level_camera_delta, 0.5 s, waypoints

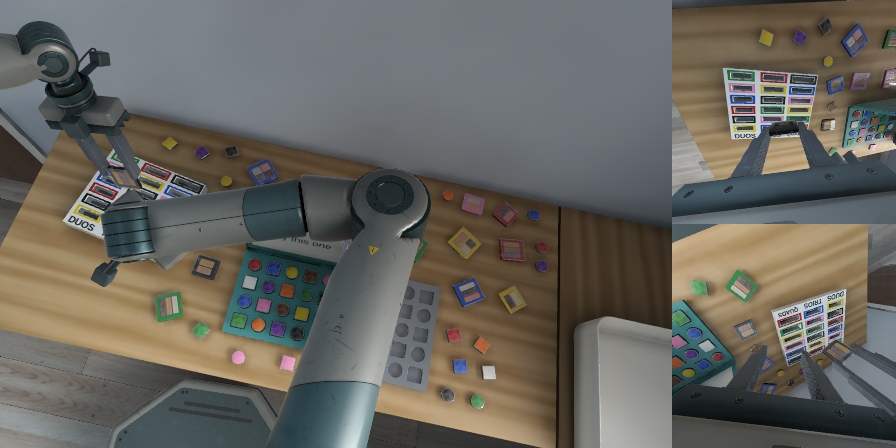R -264 812 309, -14 92 37, -68 -36 64, 62. L -368 811 430, 10 97 -24, 98 -14 -15, 51. Camera 978, 7 93 37, 100 -7 0

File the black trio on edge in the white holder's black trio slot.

R520519523486546514500 L500538516527521507495
